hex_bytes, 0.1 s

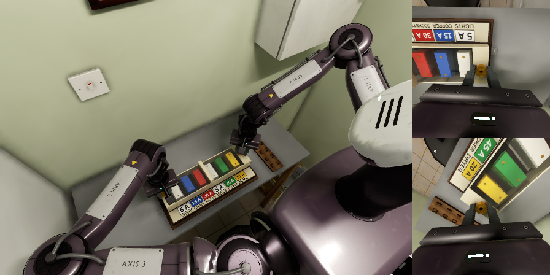R 163 783 471, 0 100 0, -97 0 25, 27. L -142 783 287, 0 100 0, -89 0 -45, 26. Base. Camera 1734, 1 82 57, 100 -2 0

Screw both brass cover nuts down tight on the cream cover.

800800800802801A95D6B8008008007FF802A98D78800800800
